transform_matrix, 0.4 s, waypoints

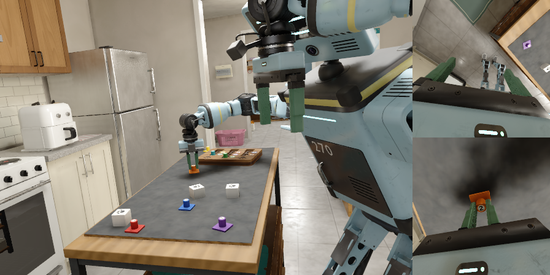R 438 -549 899, 0 -1 -100, -99 16 0, 21. L 421 264 1188, 0 0 -100, 0 -100 0, 110. Base. Camera 691 778 1275, -23 -96 -18, -96 25 -10
right matrix: -0.162 -0.987 -0.001 0.438 -0.987 0.162 -0.008 -0.549 0.008 -0.001 -1.000 0.899; gripper: 0.021
left matrix: 1.000 0.001 0.000 0.421 0.001 -1.000 0.000 0.264 0.000 0.000 -1.000 1.188; gripper: 0.110
base: 0.000 0.000 0.000

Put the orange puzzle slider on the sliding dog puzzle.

right matrix: 0.311 -0.950 0.010 0.389 -0.950 -0.311 -0.014 -0.575 0.017 -0.005 -1.000 0.952; gripper: 0.015
left matrix: 1.000 0.001 0.001 0.421 0.001 -1.000 0.000 0.264 0.001 0.000 -1.000 1.188
